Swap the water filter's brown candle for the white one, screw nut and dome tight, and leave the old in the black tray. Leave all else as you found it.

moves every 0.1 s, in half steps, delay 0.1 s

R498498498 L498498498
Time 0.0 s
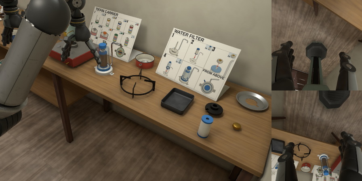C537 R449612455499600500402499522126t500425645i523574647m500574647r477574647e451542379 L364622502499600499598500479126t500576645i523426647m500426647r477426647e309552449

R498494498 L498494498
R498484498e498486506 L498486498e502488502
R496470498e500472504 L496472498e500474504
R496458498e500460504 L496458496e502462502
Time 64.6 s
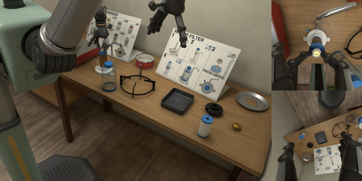C537 R533577439500600501437499577126t500425645i523574647m500574647r477574647e488508378 L457652555500600501585500448019t500519644i523410639m500482646r477407637e389553569

L496496500498384498500
L496496500500386498500i500506503r500503502e502494498
L496496500500384498500i500506503r500504502
L496496500500382500500e504504500
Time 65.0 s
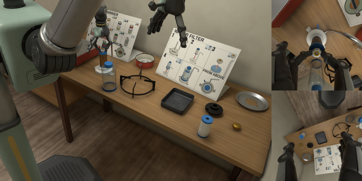C537 R533577439500600500437499577126t500425645i523574647m500574647r477574647e488508378 L457652555500600500595500531019t500519644i523417643m500482646r477412641e388555570

L496496500498384500500i500504502e502494498
L496496500500384498500r500504502e500492498
L496496500500384498500
L496496498500384500500e502500500
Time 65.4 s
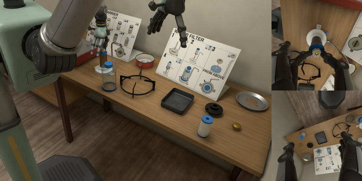C537 R533577439500600501437499577126t500425645i523574647m500574647r477574647e488508378 L457652555500600500537500593019t500519644i523422645m500482646r477417643e389554570

L494494498500384500500r500503501e504490496
L496492498500384500500
L496490498500386498500r500503501e500492498
L496488498500384498500e498488498
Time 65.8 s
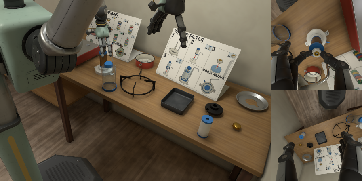C537 R533577439499600501437499577126t500425645i523574647m500574647r477574647e488508378 L457652555500600500453500588019t500519644i523422645m500482646r477420644e389555570

L496488498500386498500e502500500
L496488498500384500500e504494498
L496488498500384500500e504490496
L498488496500392498500e500500500
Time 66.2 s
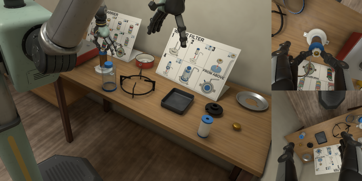C537 R533577439499600500437499577126t500425645i523574647m500574647r477574647e488508378 L456651555500600501401499511018t500518644i523422645m500482646r477422645e389553570

L498490496500434498500e498504502
L498500500500476500500
L498502500
hold
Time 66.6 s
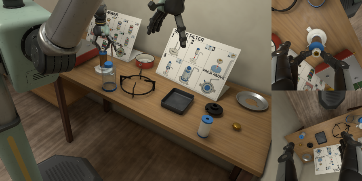C537 R533577439500600501437499577126t500425645i523574647m500574647r477574647e488508378 L456650555500600501402500481018t500518644i523422645m500482646r477422645e388554570

L498496498
L498484498
L492472498500506500500e496474492
L466468494500530500500e472460493
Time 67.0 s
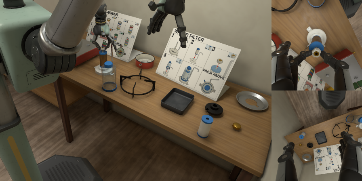C537 R533577439500600501437499577126t500425645i523574647m500574647r477574647e488508378 L456649555500600501402500481018t500518644i523422645m500482646r477422645e388553570

L433474488500556500500e442470501
L405488483500576500500e418488508
L389510482500588502500e410504511
L401546483500594502500e427534516
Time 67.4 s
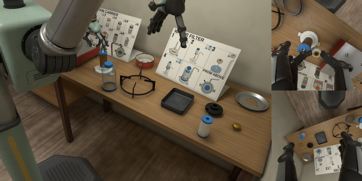C537 R533577439499600501437499577126t500425645i523574647m500574647r477574647e488508378 L441645552500600501404500526018t500518644i523422645m500482646r477422645e376547570

L425580488500592502500
L452604493500592502500t500468483m500547467
L474608495500590502500e505568518
L486600497500580502500e509574518
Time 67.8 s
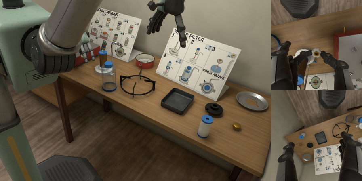C537 R533577439500600501437499577126t500425645i523574647m500574647r477574647e488508378 L426663550500600500443500582018t500518644i523422645m500482646r477422645e364557573

L492588498502568500500e513568511
L496574500502554500500e512558507
L498558500500536500500
L500542498500518498500
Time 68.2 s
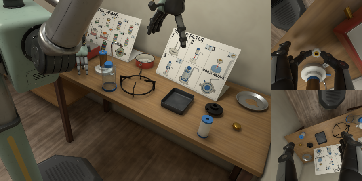C537 R533577439500600501437499577126t500425645i523574647m500574647r477574647e488508378 L425681550499600500486500599018t500518644i523422645m500482646r477422645e367571576

L498530498e506524500
L498514498e502520500
hold
L498502500500500500500t500467481m500547468
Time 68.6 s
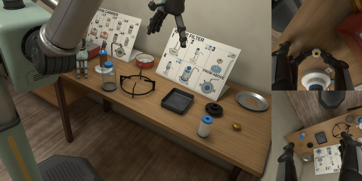C537 R533577439500600501437499577126t500425645i523574647m500574647r477574647e488508378 L425687550500600500491500600018t500518644i523422645m500482646r477422645e368576576

hold
Lt500474487m500538478
Lt500491497m500515495
Lt500501500m500500501
L500502498
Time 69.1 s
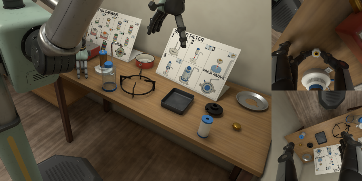C537 R533577439500600501437499577126t500425645i523574647m500574647r477574647e488508378 L425687550500600500491500600019t500518644i523422645m500481646r477422645e368577576

L500502498500500500500m500499500
Lt500500499
L498498498500502500500t500502500m500497500
L498478498t500507500i500492496m500492500r500492496
